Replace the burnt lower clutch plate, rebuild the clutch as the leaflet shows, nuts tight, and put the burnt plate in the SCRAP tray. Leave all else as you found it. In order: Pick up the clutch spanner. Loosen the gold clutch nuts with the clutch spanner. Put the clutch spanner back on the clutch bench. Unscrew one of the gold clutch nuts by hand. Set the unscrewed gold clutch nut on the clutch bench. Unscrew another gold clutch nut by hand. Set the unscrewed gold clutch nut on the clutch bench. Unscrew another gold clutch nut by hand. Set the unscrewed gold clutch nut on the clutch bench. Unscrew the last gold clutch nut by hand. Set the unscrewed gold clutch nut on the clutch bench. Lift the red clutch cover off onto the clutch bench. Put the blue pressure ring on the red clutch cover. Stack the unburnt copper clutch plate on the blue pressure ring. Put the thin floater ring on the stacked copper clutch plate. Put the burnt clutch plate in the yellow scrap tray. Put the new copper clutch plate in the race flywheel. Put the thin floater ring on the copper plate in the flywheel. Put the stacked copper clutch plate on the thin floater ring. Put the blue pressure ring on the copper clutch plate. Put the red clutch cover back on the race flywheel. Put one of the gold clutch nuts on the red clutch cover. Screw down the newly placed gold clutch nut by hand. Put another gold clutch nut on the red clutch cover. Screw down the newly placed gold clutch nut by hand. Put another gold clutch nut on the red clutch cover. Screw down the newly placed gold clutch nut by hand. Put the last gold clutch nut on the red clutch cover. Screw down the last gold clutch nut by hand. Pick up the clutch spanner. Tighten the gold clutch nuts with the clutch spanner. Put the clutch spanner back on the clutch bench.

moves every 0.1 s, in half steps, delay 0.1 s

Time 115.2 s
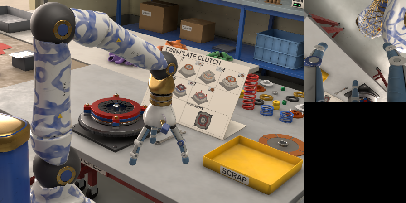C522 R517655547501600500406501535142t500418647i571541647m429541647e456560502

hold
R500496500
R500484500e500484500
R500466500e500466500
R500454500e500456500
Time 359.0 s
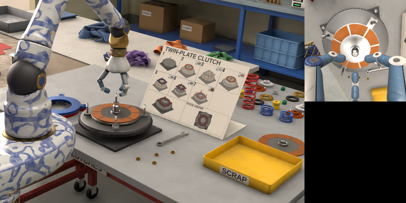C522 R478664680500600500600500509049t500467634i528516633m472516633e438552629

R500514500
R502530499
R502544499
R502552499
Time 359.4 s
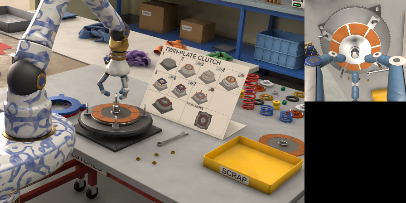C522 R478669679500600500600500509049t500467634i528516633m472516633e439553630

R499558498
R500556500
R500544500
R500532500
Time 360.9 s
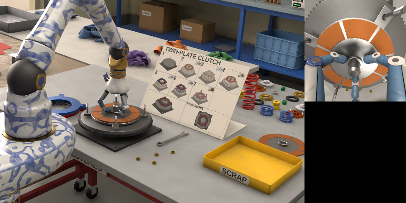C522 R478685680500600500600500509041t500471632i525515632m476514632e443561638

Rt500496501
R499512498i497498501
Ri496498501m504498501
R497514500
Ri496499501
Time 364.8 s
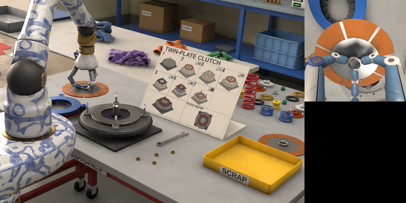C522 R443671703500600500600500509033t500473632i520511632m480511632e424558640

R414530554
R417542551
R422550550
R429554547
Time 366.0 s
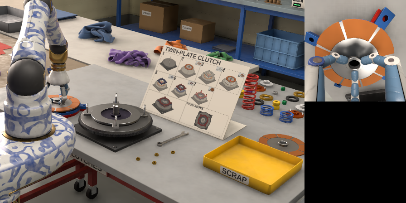C522 R413697723499600500600501509033t500473632i520511632m480511632e410583659

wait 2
R500502500t500508496i487494493m513494493
Rt500500501i499500500m501500500
Rt500499500i501500500m499500500
Rt500498500i501501500m499501500
Rt500498499i502501500m499501500
Rt500497499i502501500m498501500
Rt500494502i507504502m493505502
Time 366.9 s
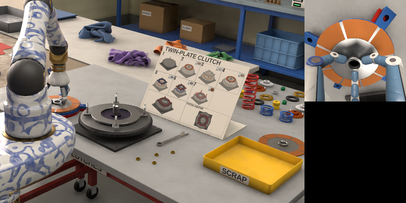C522 R413697723499600500600501509037t500470632i522512631m478512631e410583660

Rt500497502i508505502m492506502
Ri509506503m492506503
Ri507505503m493505503
R500504497t500500501i506504503
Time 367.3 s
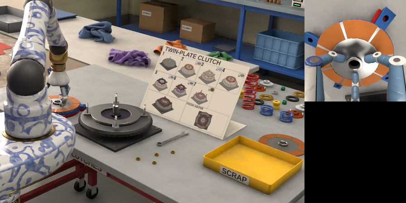C522 R413697723499600500600501509049t500467633i528516632m472516632e410583660

hold
Ri504503503
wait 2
R502490499m497501503
R503470497t500498502i506504506m495502506
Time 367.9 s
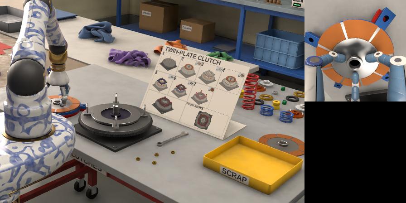C522 R412697723499600500600501509052t500467634i530517633m470518633e409583659

R507448496t500494507i508504510m493503510
R518434490t500489512i507504511m493504511
R541438474500504500500i504502507m496503507
R565448459500508500500m499501503
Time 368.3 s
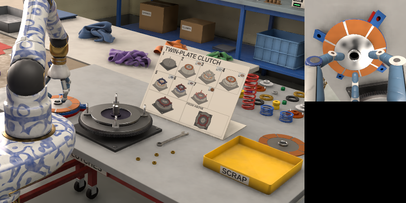C522 R414687722499600500600501509070t500461641i539523644m461522644e410576656

R577454451499510498500t500498501
R581456447497510500500
R580458446497510500500t500498500
R581460447499510498500t500499500
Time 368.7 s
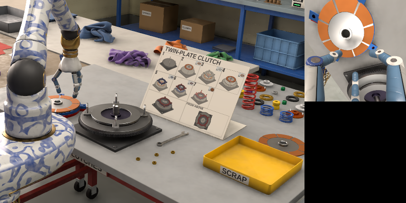C522 R429677712499600501600501503075t500455646i540523647m460523647e417565648

R584466447499510498500
R586474446497510500500
R589484443498510501500
R589490443500512500500
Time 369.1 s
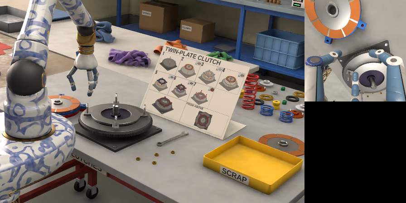C522 R447670700499600500600501495076t500455646i540523647m460523647e424557640

R589494443499512498500
R586496443499510498500
R581498447499510498500
R572498452499508498500
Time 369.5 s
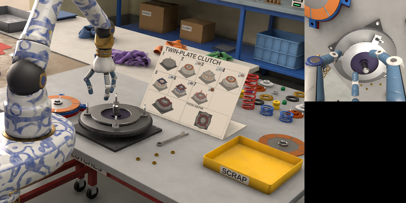C522 R465668688499600500599501487076t500455646i540523647m460523647e432554634

R553498467499506498500
R534498478
R518498490500502500500
hold
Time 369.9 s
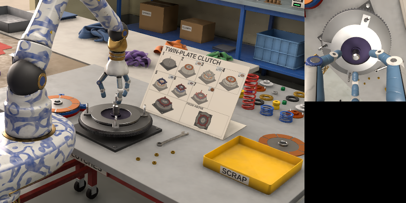C522 R477668680500600500599500483076t500455646i540523647m460523647e437553632

R500500500
hold
hold
hold
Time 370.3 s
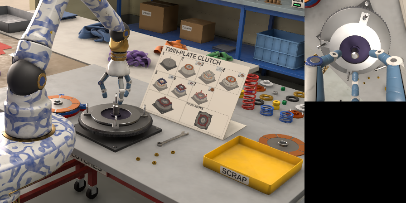C522 R478668680500600500598500482076t500455646i540523647m460523647e437553632

R500514500
R499530498
R499546498500498500500
R499554498
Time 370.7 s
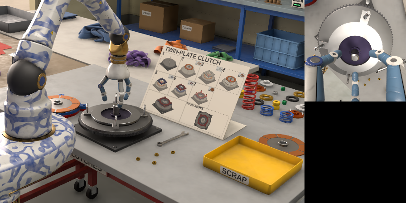C522 R478672680500600500598500482076t500455646i540523647m460523647e438555633

R500552500
R500544500
R500532500
R499524498
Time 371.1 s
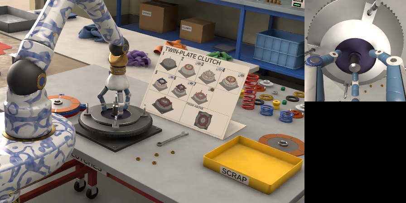C522 R477683679500600500599500483076t500455646i540523647m460523647e441559638

R500518500
R499518498
hold
R499518498498500501500i499500501
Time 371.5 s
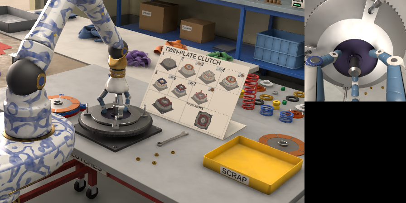C522 R478684680501600500599499483076t500455646i540523646m460523646e441561639

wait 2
Rt500499500
R499520498t500493501i505503502m495504502
Rt500485500i511507501m488507501
R499522498t500478500i518511501m482511501
